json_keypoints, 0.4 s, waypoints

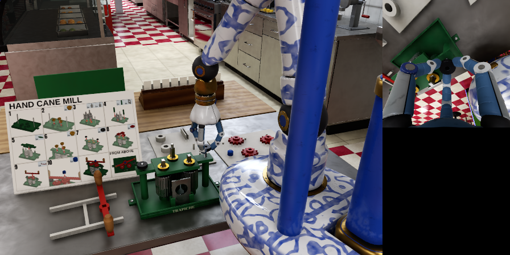R 344 79 157, 0 0 -100, -99 -15 0, 23, tips 0 -19 145, 20 10 146, -15 10 145. Base. Camera -417 630 689, 75 -49 -44, -55 -83 -1
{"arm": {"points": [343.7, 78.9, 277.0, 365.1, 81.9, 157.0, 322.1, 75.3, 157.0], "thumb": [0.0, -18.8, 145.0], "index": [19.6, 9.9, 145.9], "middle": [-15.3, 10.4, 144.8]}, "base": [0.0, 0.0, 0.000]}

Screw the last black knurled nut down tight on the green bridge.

{"arm": {"points": [345.1, 81.5, 273.3, 358.5, 82.0, 153.2, 330.3, 77.6, 153.5], "thumb": [0.0, 1.2, 134.0], "index": [-10.9, -6.6, 124.9], "middle": [11.7, -3.4, 126.0]}, "base": [0.1, 0.1, 0.000]}
